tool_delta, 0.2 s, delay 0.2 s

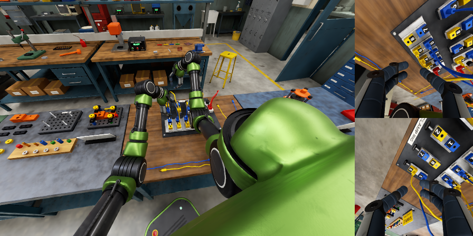R -24 485 742, -28 96 -2, 71 19 -67, 24, tips 0 -21 145, 12 20 147, -12 20 147. L -40 516 508, 31 95 -2, 51 -15 84, 24, tips 0 21 146, 12 -19 146, -12 -20 147. Base. Head -38 48. Camera 732, 0 75 66, 100 0 0

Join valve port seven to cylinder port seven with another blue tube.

R500596402508539506501t500500500i500500500m500501500 L504421485520538494501t500500500i500500500m500500500 B500500500 E501500
